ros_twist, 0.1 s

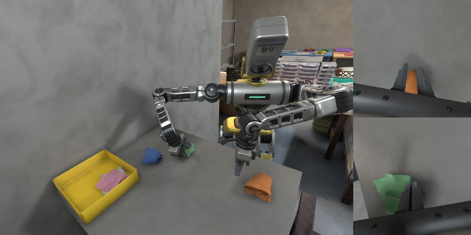R 252 -365 23, -35 21 -91, 90 -18 -39, 2. L 432 -104 112, 7 -14 -99, -99 10 -8, 20. Base. Camera 982 -187 637, -86 -23 -45, -22 97 -8

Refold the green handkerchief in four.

right_twist: {linear: {x: 0.072, y: 0.002, z: 0.002}, angular: {x: 0.00, y: -0.06, z: 0.01}}
right_gripper: {position: 0.005}
left_twist: {linear: {x: 0.000, y: 0.000, z: 0.000}, angular: {x: 0.00, y: 0.00, z: 0.00}}
left_gripper: {position: 0.020}
cmd_vel: {linear: {x: 0.000, y: 0.000}, angular: {z: 0.00}}
